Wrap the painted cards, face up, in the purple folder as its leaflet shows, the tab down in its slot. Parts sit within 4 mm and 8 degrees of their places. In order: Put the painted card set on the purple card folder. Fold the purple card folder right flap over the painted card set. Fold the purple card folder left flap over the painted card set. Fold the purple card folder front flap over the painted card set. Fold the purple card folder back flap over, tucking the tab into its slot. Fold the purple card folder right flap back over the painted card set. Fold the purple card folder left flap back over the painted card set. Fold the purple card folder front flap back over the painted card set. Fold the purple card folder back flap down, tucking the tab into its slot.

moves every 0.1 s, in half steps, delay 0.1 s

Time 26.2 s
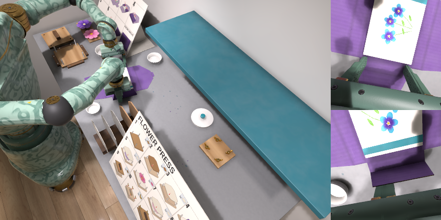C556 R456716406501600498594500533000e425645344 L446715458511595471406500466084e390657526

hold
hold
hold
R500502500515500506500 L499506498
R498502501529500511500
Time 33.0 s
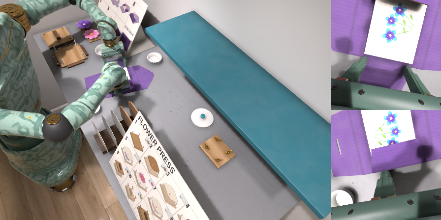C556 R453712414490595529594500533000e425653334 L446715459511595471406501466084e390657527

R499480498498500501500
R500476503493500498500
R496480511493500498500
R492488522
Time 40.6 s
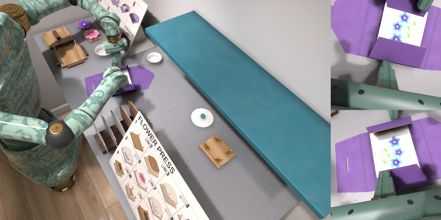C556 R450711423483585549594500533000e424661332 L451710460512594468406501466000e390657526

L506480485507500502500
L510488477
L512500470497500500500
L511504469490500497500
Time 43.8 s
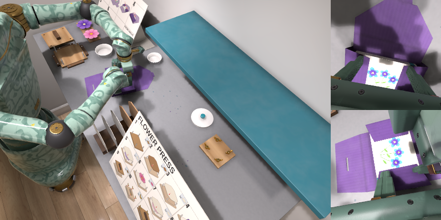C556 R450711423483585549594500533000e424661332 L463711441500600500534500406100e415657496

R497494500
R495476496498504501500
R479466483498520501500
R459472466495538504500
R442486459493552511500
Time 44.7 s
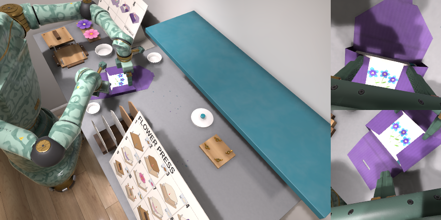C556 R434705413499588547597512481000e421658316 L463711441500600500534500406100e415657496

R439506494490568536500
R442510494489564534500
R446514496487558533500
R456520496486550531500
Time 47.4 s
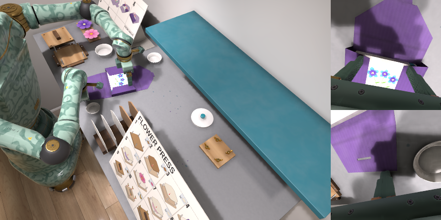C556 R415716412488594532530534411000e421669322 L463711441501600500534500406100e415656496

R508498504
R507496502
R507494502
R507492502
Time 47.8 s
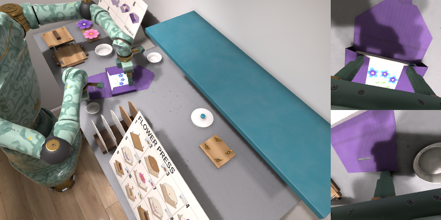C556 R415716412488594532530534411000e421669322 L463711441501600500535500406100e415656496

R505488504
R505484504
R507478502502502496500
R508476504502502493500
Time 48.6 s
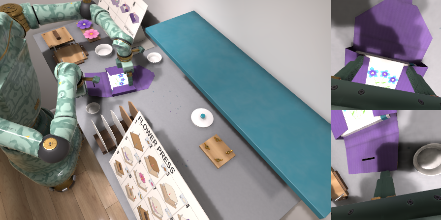C556 R417707413501593536530534411000e421664322 L463711441501600500535500406100e415656496

R523462510510510474500
R529464511507508479500
R531468511505506486500
R526474510502504493500
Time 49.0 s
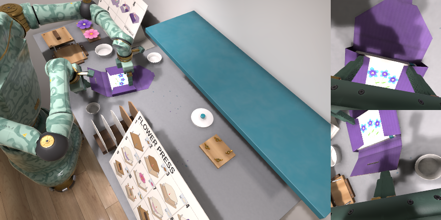C556 R423699415520589540530534411000e422659321 L463711441501600500535500406100e415656496

R503480500
R475488491
R456506486500498503500
R449526484498496507500
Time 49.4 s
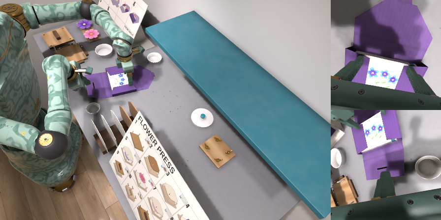C556 R421695414522589541530534411000e422656322 L463711441501600500535500406100e415656496

R455546484497496512500
R465558487497494515500
R484558492495494514500
R500550500494496512500
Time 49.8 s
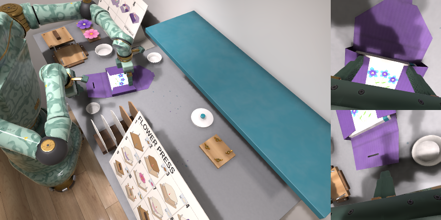C556 R413706411512591540530535411000e421663319 L463711441501600500535500406100e415656496

R504530502496498508500
hold
hold
hold
hold
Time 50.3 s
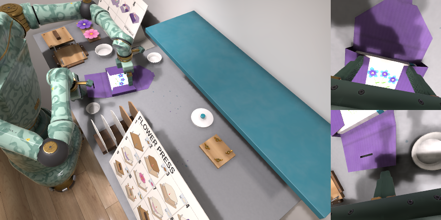C556 R413711412507592538530534411000e420667320 L463711441501600500535500406100e415656496

R503512500500498500500
R508520504
R515504506502502496500
R518480506504506489500
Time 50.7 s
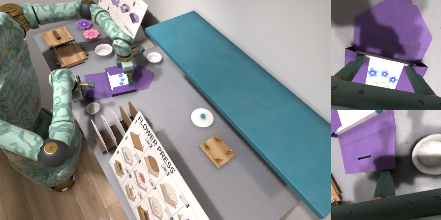C556 R415714412507592538531534411000e420668320 L463711441501600500535500406100e415656496

R521466507506506482500
R526462510507508479500
R529464511505508484500
R529472511505506486500
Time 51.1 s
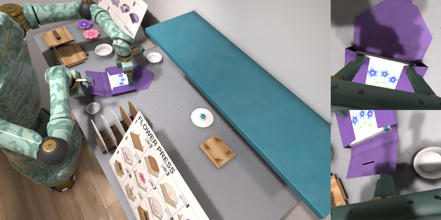C556 R420707414521589541530534411000e421665320 L463711441501600500535500406100e415656496

R529498511506504488500
R529526511504504489500
R527536509
R526534510500500497500
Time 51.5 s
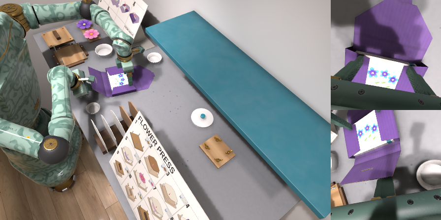C556 R426708416529586543530534411000e421665321 L463711441501600500535500406100e415656496

R522528508
R519522505
R516512505
R515504506
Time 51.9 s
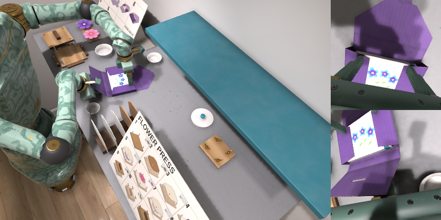C556 R431714418530585543530534411000e421669322 L463711441501600500535500406100e415656496

R514498505
R514494505
R514490505
R516490505
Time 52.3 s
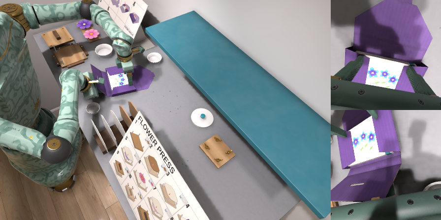C556 R434713419530585543530534411000e421669323 L463711441501600500535500406100e415656496

R518490506 L497506500
R518488506
R521488507
R521490507
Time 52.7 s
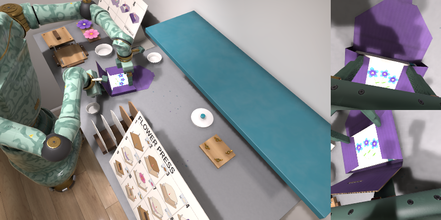C556 R438711420530585543530534411000e421667324 L463711441501600500535500406100e415656496

R515492506
R508494504
R506486501
R507478502
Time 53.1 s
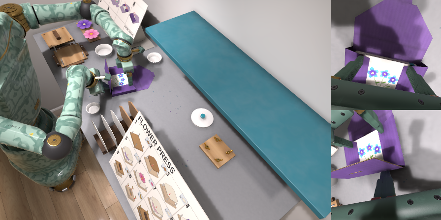C556 R440709421530585543530534411000e422666325 L463711441501600500535500406100e415656496

R511474504
R515476506
R521488507
R525500509
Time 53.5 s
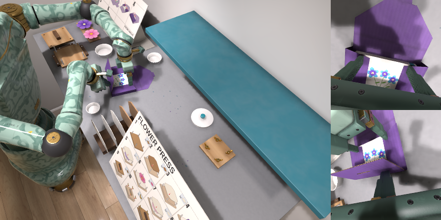C556 R443704422530585543530534411000e423663326 L463711441501600500535500406100e415656496

R525510509e502500509
R523514507
R516514505
R510512503
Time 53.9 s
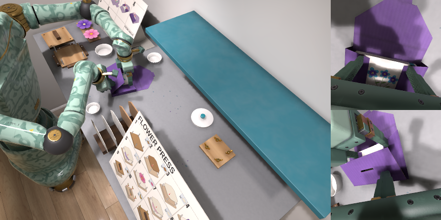C556 R448706424529585543530534411000e423663328 L463711441501600500535500406100e415656496

R504508502
hold
hold
hold
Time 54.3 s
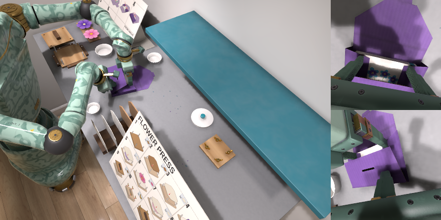C556 R449708424529585543530534411000e423664329 L463711441501600500535500406100e415656496

L497492500
L500478503499504498476
L517476515492518486500
L533488530485532474460
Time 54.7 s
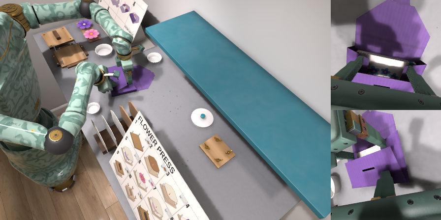C556 R449708424530585543530534411000e423664329 L464709442503600499532498405085e415655496

L545498541482544464467
L553500548482552461460
R500504500 L561502552491556466476
R500506500 L566504552502558473487
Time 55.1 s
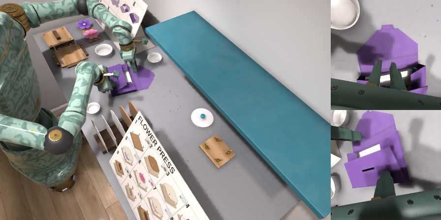C556 R449708424530585543530534411000e423664329 L474708451525595482494483402019e408659509

R500508500 L567504550514560482500
R500508500 L563506545522554486495
R499508498 L543514530518538491500
R497508500 L521522514509520495500
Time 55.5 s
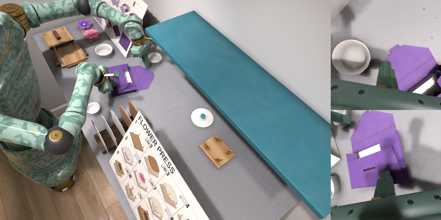C556 R449708424530585543531534411000e423665329 L488709462529594481453497412000e408658508

R497508500 L509516505505508496500
L503504500502502499500
R497506500
hold
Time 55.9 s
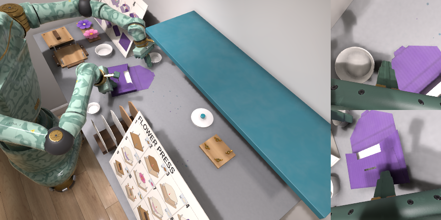C556 R449709424530585543531534411000e423665329 L490712463529594482448500415000e409659506

hold
L498506501500498500500
R497508500 L498512501
L500512500500498500500
R497508500 L499510498
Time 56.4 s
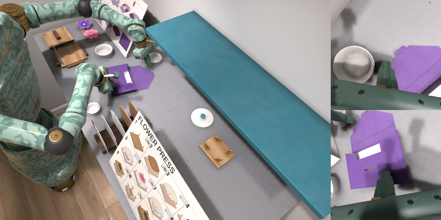C556 R449709424530585543531534411000e423665329 L490714463529594482449500414000e409660506

L498508497
L496504495
L494502492
L494502492
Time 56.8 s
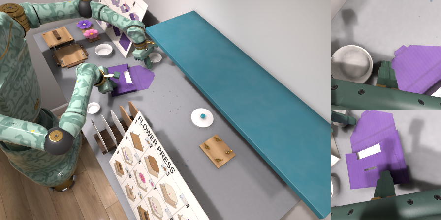C556 R449709424530585543531534411000e423665329 L489715462530594483449500414000e409661506

hold
L498502494
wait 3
L497500492
L497498492
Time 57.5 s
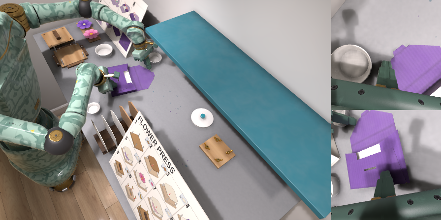C556 R449709424530585543531534411000e423665329 L489715462530594483449501414000e409661506

L495494494
L496492495
L496490495
L495486494
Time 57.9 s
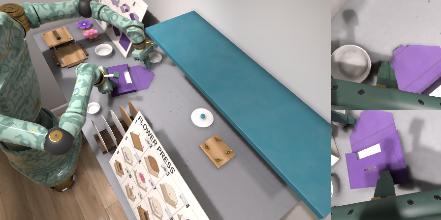C556 R449709424530585543530534411000e423665328 L489714462530594483449501414000e409660506

L495482494
L492480493
L492476493
L489474493
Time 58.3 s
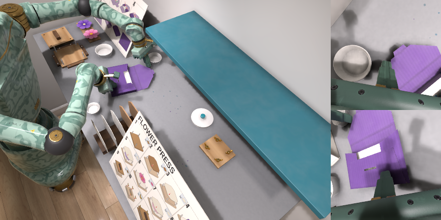C556 R449709424530585543530534411000e423665328 L488710461530594483449501414000e409659507

L487472490
L484472489
L481472489
L482470494
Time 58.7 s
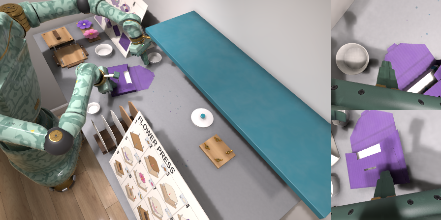C556 R449709424530585543531534411000e423665328 L486705460530594483449500414000e408656508

L484474495500502500500
L500482503500510500500
L516490511500522500513
L518500501498530501500
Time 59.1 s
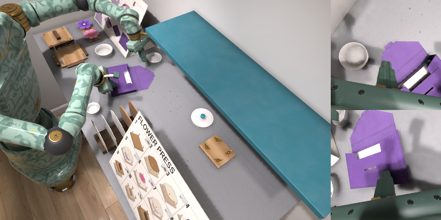C556 R449709424530585543531534411000e423665328 L484700460529594481444500417000e407653509

L513506487498534501513
L511508481500536500500
L511508481500536500512
L510508480500536500500
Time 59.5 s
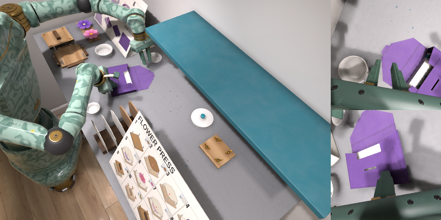C556 R449709424530585543531534411000e423665328 L487701457522594474424500435036e410653505

L510508480500538500511
L508508481500536500500
L508510481499534498500
L511518484499524498500
